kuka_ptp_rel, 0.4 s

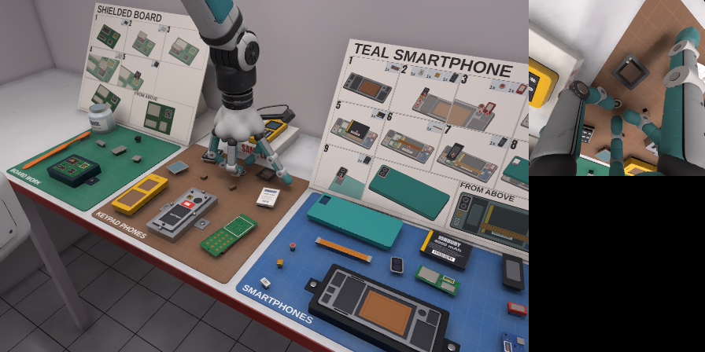R joints 18 52 95 0 33 -164, 594 -170 18, 0 0 -100, -82 57 0, 20, tips 0 -18 133, 108 -35 133, 10 15 132, -11 14 133, -110 -35 132. Torso joints 693. Camera -36 -399 472, 78 22 -58, 26 -96 -1

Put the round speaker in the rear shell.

PTP_REL {A1 0.03, A2 1.04, A3 -0.60, A4 0.00, A5 -0.20, A6 -0.15}
GRIP(20.2)
